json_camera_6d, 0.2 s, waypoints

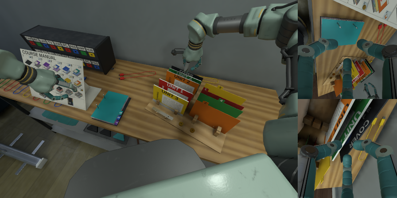R 221 -171 686, 10 46 88, 56 -76 33, 24, tips 0 -20 147, 18 10 147, -17 10 146. L -365 -40 559, 26 25 93, -46 -82 35, 40, tips 0 28 147, 24 -14 146, -24 -14 146. Base. Head -13 52. Camera 652, 0 -61 -79
{"right": {"position": [0.221, -0.171, 0.686], "rotation": [-0.822, -0.462, 0.332, 0.560, -0.760, 0.330], "gripper": 0.024, "thumb": [0.000, -0.020, 0.147], "index": [0.018, 0.010, 0.147], "middle": [-0.017, 0.010, 0.146]}, "left": {"position": [-0.365, -0.040, 0.559], "rotation": [-0.851, 0.517, 0.095, -0.458, -0.819, 0.346], "gripper": 0.040, "thumb": [0.000, 0.028, 0.147], "index": [0.024, -0.014, 0.146], "middle": [-0.024, -0.014, 0.146]}, "base": [0.000, 0.000, 0.000], "head": [-0.228, 0.909]}

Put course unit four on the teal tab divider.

{"right": {"position": [0.227, -0.170, 0.692], "rotation": [-0.821, -0.452, 0.348, 0.556, -0.772, 0.308], "gripper": 0.024, "thumb": [0.000, -0.020, 0.147], "index": [0.017, 0.011, 0.147], "middle": [-0.017, 0.010, 0.146]}, "left": {"position": [-0.365, -0.040, 0.558], "rotation": [-0.851, 0.516, 0.095, -0.458, -0.819, 0.345], "gripper": 0.040, "thumb": [0.000, 0.028, 0.147], "index": [0.024, -0.014, 0.147], "middle": [-0.024, -0.014, 0.147]}, "base": [0.000, 0.000, 0.000], "head": [-0.227, 0.908]}
